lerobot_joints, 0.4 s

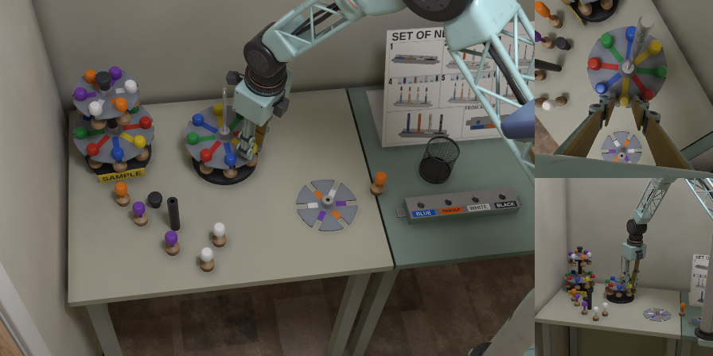R joints -44 44 101 1 29 -5, 618 574 903, 7 7 -100, 75 -66 0, 41. Torso joints 142. Camera -424 761 2296, 55 -12 -82, -15 -99 5
{"j1.pos": -44.1, "j2.pos": 44.4, "j3.pos": 101.4, "j4.pos": 0.8, "j5.pos": 28.5, "j6.pos": -5.2, "grip.pos": 23, "t1.pos": 142.4}

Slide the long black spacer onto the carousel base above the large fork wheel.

{"j1.pos": -44.1, "j2.pos": 43.4, "j3.pos": 101.2, "j4.pos": 0.7, "j5.pos": 29.6, "j6.pos": -4.6, "grip.pos": 22, "t1.pos": 142.5}
